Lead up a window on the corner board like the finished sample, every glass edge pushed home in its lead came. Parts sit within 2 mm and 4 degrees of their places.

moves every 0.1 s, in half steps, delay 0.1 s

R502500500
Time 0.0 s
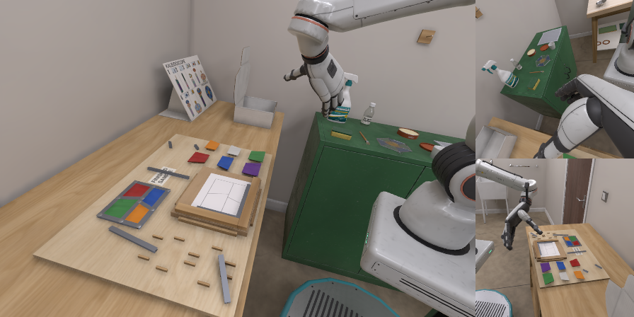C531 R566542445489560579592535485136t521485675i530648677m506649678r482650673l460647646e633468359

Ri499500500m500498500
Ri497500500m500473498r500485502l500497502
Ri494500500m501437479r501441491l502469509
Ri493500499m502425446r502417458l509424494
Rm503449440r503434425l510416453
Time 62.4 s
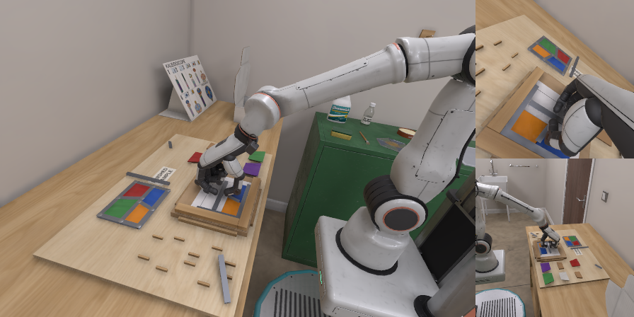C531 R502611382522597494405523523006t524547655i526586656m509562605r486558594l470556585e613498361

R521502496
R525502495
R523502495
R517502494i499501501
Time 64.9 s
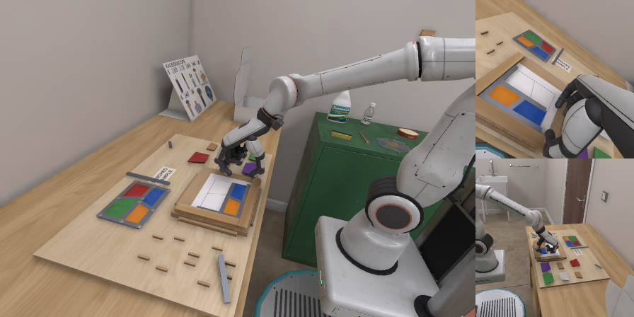C531 R517605403516598490404517523036t520527664i521606666m509562605r486558594l470556585e621499355

R540500595501500506500t501500500
R540502595499500506500
R538500593499500506500t500499501
R538500593501502506500
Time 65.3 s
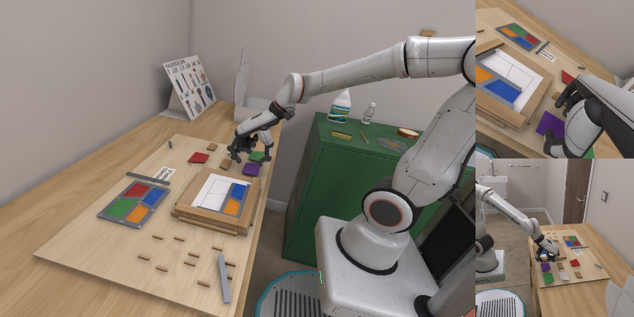C531 R525605424510599489403512522036t522527664i521606666m509562605r486558594l470556585e616498356

R540502591501502506500
R538502589499500506500
R535506584499500506500
R530508572499500506500
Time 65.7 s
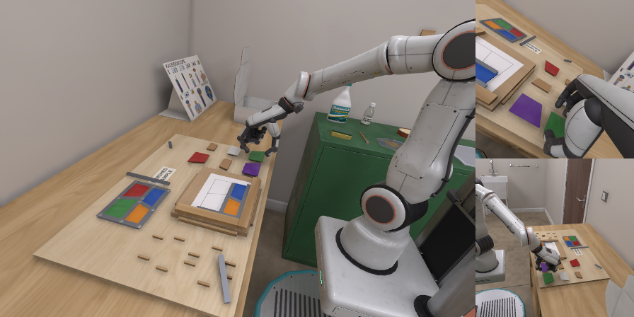C531 R532605443503599488403506523036t521527665i521606666m509562605r486558594l470556585e609498364

R522510551501502506500
R515510530501502506500
R507506511
R502502502
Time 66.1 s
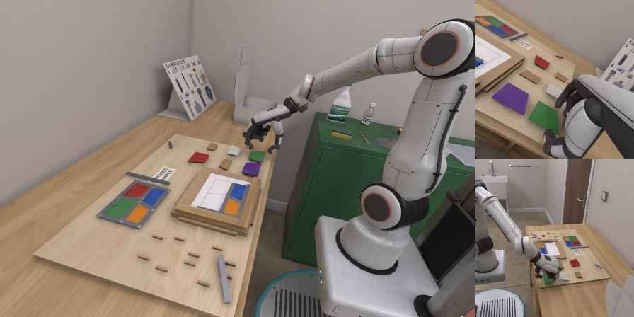C531 R536607453498599487403501524036t521527665i521606666m509562605r486558594l470556585e606499372

hold
hold
hold
hold
R500498496
